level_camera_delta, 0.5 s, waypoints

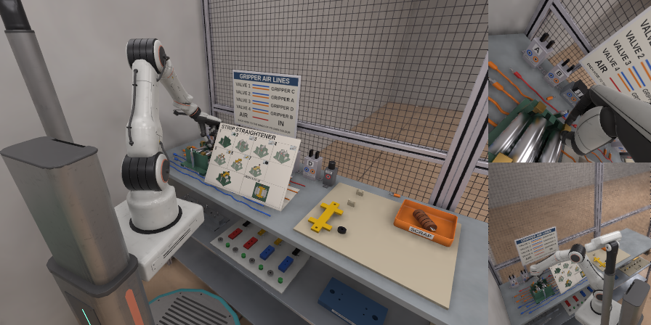R -178 524 1256, 18 97 -17, 67 1 74, 3, tips 22 49 176, 23 83 178, 10 64 89, -14 61 80, -31 59 73. Base. Camera 640, -1 45 89, 100 2 0

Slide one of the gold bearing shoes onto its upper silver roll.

R500501500500500500511t500489500i499510500m500497504r500498504l500499503 B500500500
